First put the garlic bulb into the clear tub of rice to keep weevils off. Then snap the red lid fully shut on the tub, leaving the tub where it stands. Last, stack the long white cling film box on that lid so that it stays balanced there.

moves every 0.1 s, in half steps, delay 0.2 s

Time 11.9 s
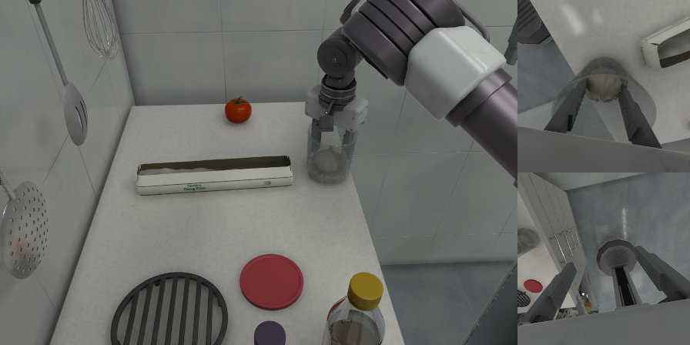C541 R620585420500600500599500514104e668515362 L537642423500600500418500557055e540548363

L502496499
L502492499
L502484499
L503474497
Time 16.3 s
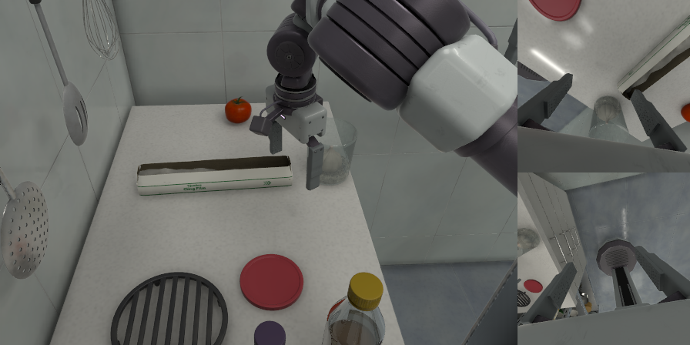C541 R620585420500600500599500514104e668515362 L514628395503600503450499587103e526539333

L460544445498528504500
L471534459500520503500
L484518474498512501500
L494506489498504501500
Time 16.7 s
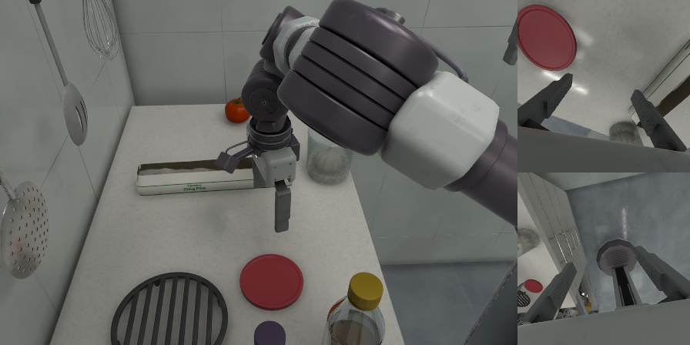C541 R620585420500600500599500514104e668515363 L504639382501600501470500595103e520544326

hold
hold
hold
hold
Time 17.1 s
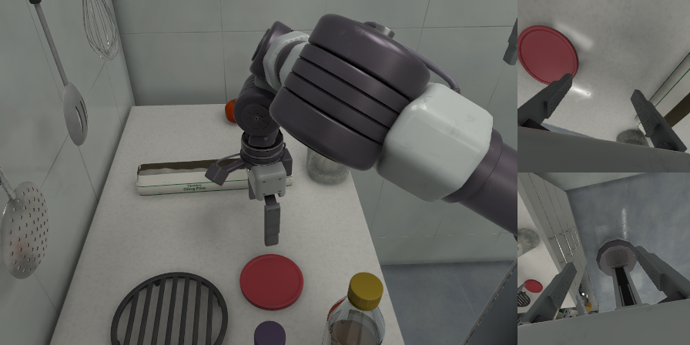C541 R620585420500600500599500514104e668515363 L502642380500600500475500597103e519546324

hold
Le506492508
Le517474515
Le529458523
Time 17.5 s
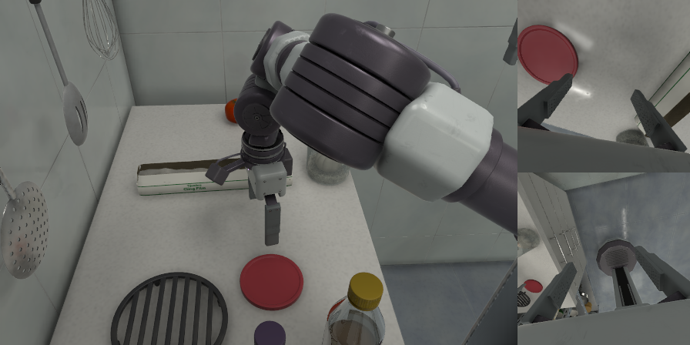C541 R620585420500600500599500514104e668515363 L502641380500600500475500597103e519546324

Le537454529
Le539456532
Le542460536
Le543464540
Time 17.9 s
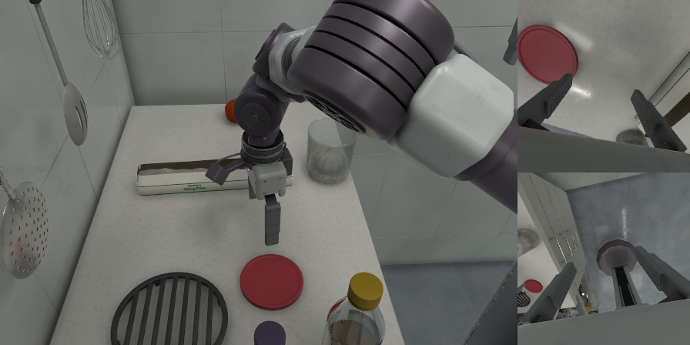C541 R620585420500600500599500514104e668514363 L502641380500600500475500597103e524539327

Le543468543
Le542474546
Le542480548
Le535488543
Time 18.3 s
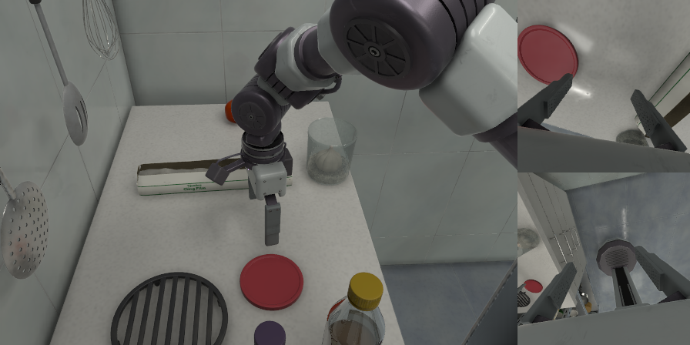C541 R620585420500600500599500514104e668515362 L502641380500600500475500597103e532531334

hold
hold
hold
hold
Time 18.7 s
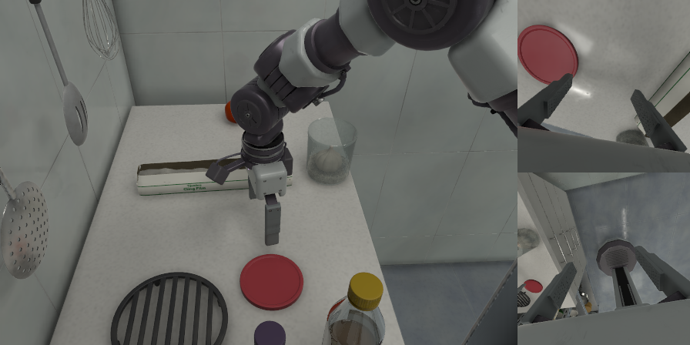C541 R621585420500600500599500514104e668514362 L502641380500600500475500597103e539528341

hold
hold
hold
hold
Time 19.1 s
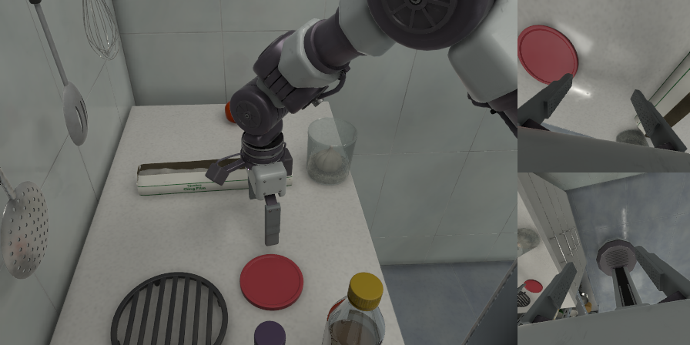C541 R620585420500600500599500514104e668514362 L502641380500600500475500597103e539528341

L501498479
L499500457e481498464
L496502429e468498436
L494504414e461502418
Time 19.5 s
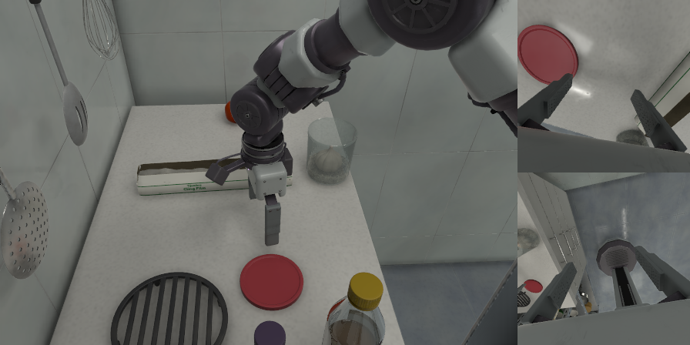C541 R620585420500600500599500514104e668514363 L502641379500600500475500597103e539527341

L493504405e462504409
L494504407e465510410
L495504421e472512422
L496502438e479514440
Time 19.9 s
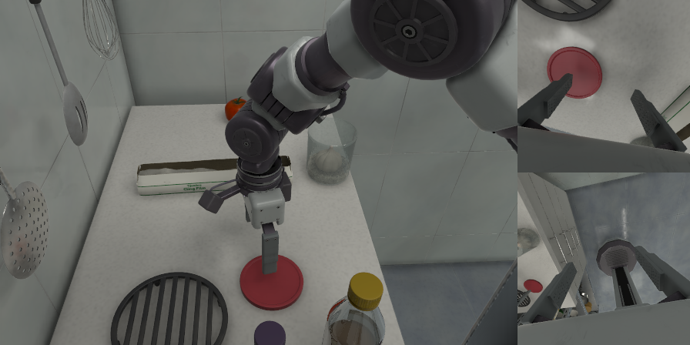C541 R620585420500600500599500514104e668514363 L500642364500600501475500597103e533527325

L498500466e488510466
hold
hold
hold
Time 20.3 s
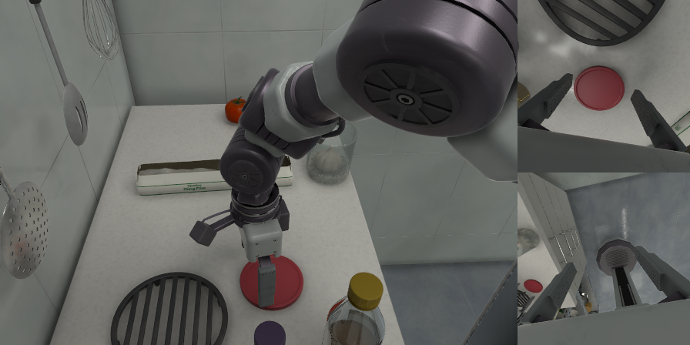C541 R620585420500600500599500514104e668515363 L499643352500600501475500597103e529529312

hold
hold
hold
L502496499
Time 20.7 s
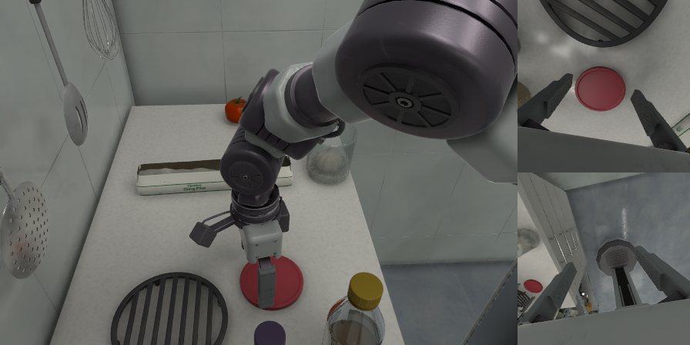C541 R620585420500600500599500514104e668515363 L499643352500600500475500597103e529529312

hold
hold
hold
L502504496
L502512496
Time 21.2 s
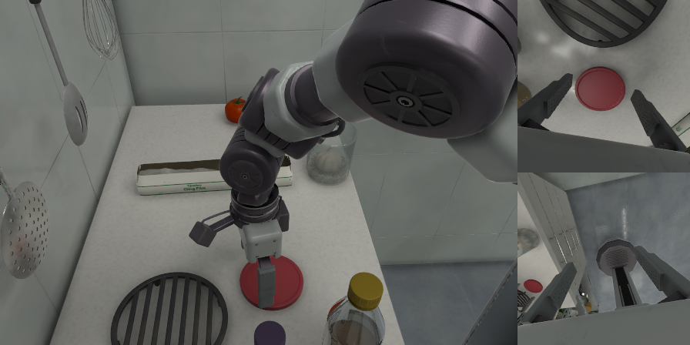C541 R620585420500600500599500514104e668515363 L499643352500600500475500597103e529529312

L503520497
L502524499
L502524499
L502522499
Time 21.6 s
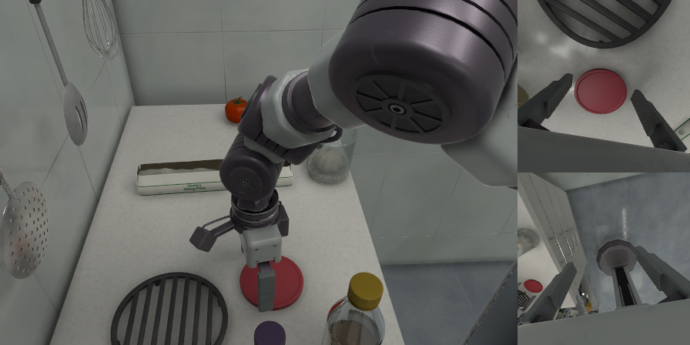C541 R620585420500600500599500514104e668515363 L499646351500600500475500597103e528530312

L502518499
L504512499
L502506499
hold
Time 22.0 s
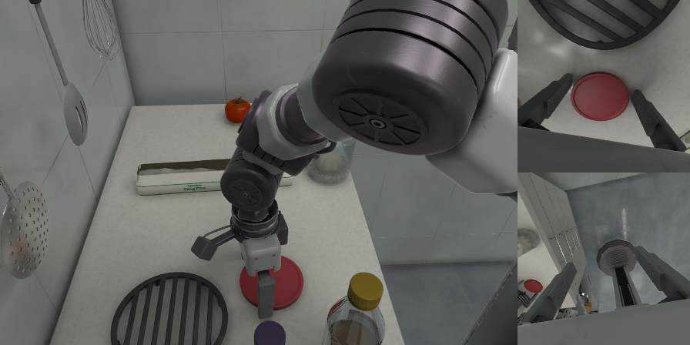C541 R620585420500600500599500514104e668515363 L499650351500600500475500597103e525533313

L502498499
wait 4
L504498499
hold
hold
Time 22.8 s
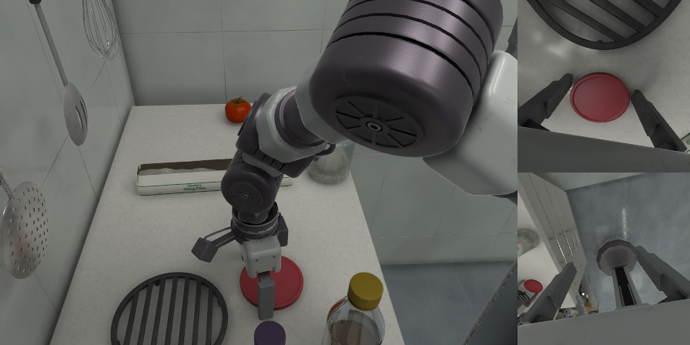C541 R620585420500600500599500514104e668515363 L499651351500600500475500597103e525534313

hold
hold
L502500499501500502492
hold
hold
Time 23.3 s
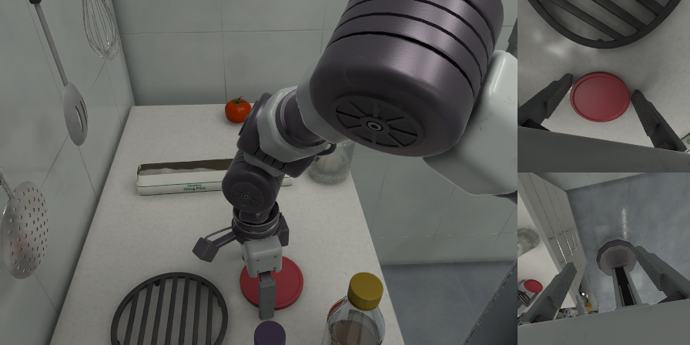C541 R620585420500600500599500514104e668515363 L499651351500600500475500597103e525533313

L502498499500500500500
hold
L502498499500500500492
L502496499
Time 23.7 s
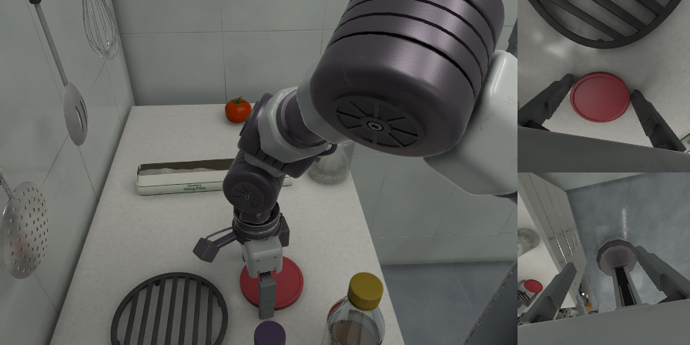C541 R620585420500600500599500514104e668515363 L499651351500600500475500597101e525533313

L502492499
L504484502
L508474509
L515464524500496500500
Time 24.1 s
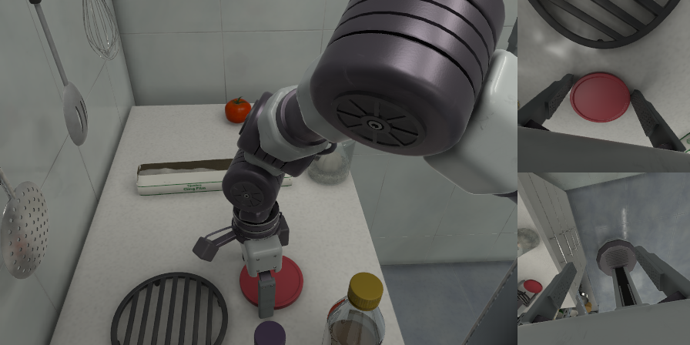C541 R620585420500600500599500514104e668515363 L499650351500600500475500597101e525533313

L524454542500494500500
L532446562500492500500e517484527
L540442578500490500500e514490533
L542442587500488500500e506500536
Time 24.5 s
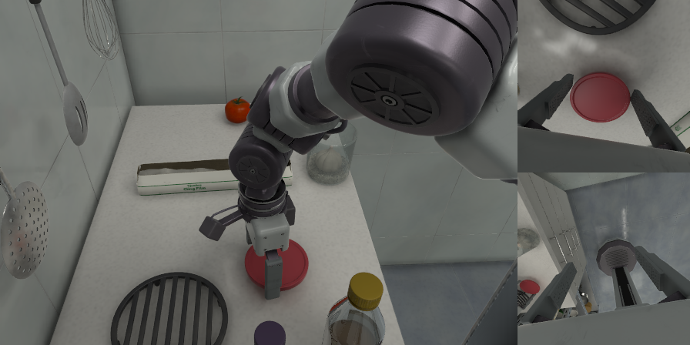C541 R620585420500600500599500514104e668515363 L502644357500600500472500596101e528530315

L546442591500488500500e504504543
L545444590502488499500e506504549
L545442590502488499500e511504555
L545444590500488500500e515506563
